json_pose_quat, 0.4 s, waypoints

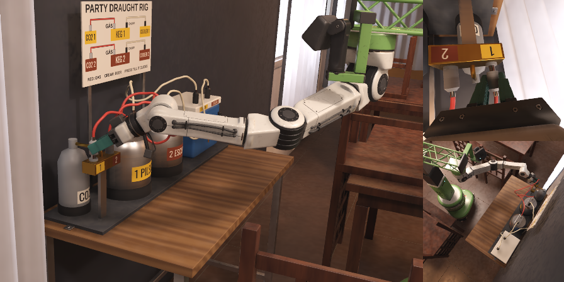R 1082 290 246, 84 3 -54, -4 100 0, 24. Camera 591 1581 696, 12 -95 -29, -99 -14 6
{"arm": {"position": [1.082, 0.290, 0.246], "rotation": [0.482, -0.017, 0.876, 0.008], "gripper": 0.024}}

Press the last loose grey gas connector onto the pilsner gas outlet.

{"arm": {"position": [1.082, 0.289, 0.238], "rotation": [0.480, -0.015, 0.877, 0.011], "gripper": 0.000}}
